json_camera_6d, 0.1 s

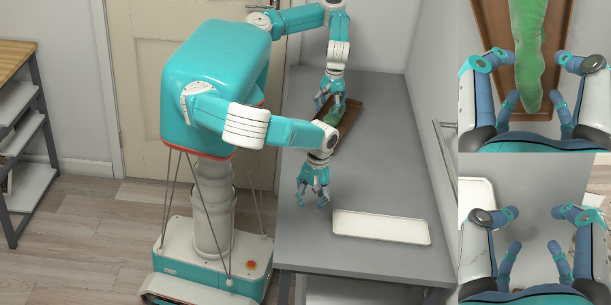R 231 129 1540, -3 81 59, -61 -48 63, 55, tips 0 -34 124, 35 0 123, 0 35 123, -35 0 123. L 350 -161 1925, -3 80 60, -95 15 -25, 64, tips 0 39 123, 39 0 123, 0 -39 123, -39 0 123. Base. Camera 1114, 2 -80 -60
{"right": {"position": [0.231, 0.129, 1.540], "rotation": [-0.791, 0.340, -0.509, -0.611, -0.483, 0.627], "gripper": 0.055, "thumb": [0.000, -0.034, 0.124], "index": [0.035, 0.000, 0.123], "middle": [0.000, 0.035, 0.123], "ring": [-0.035, 0.000, 0.123]}, "left": {"position": [0.350, -0.161, 1.925], "rotation": [0.296, 0.582, -0.758, -0.955, 0.155, -0.253], "gripper": 0.064, "thumb": [0.000, 0.039, 0.123], "index": [0.039, 0.000, 0.123], "middle": [0.000, -0.039, 0.123], "ring": [-0.039, 0.000, 0.123]}, "base": [0.000, 0.000, 0.000]}

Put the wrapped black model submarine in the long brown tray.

{"right": {"position": [0.231, 0.129, 1.540], "rotation": [-0.791, 0.341, -0.509, -0.611, -0.483, 0.627], "gripper": 0.056, "thumb": [0.000, -0.034, 0.124], "index": [0.035, 0.000, 0.123], "middle": [0.000, 0.035, 0.123], "ring": [-0.035, 0.000, 0.123]}, "left": {"position": [0.324, -0.171, 1.888], "rotation": [0.296, 0.583, -0.757, -0.955, 0.154, -0.254], "gripper": 0.064, "thumb": [0.000, 0.039, 0.123], "index": [0.038, 0.000, 0.123], "middle": [0.000, -0.039, 0.123], "ring": [-0.039, 0.000, 0.123]}, "base": [0.000, 0.000, 0.001]}
